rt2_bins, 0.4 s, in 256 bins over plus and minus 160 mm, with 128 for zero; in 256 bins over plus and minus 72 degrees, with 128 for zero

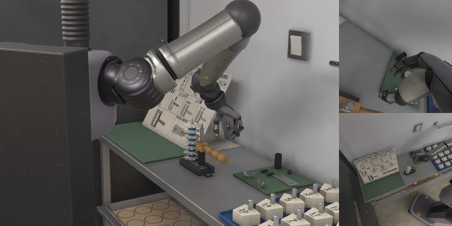R 468 -225 128, 9 16 -98, 65 -75 -7, 36, tips 12 15 105, 19 64 106, 5 64 106, -9 34 54. Base. Camera -939 -747 593, 86 44 -26, 45 -89 0

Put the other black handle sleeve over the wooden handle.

0 176 59 111 125 126 77 140 128 128 128 128 128 128 128 128 128 128 128 128 128 128 128
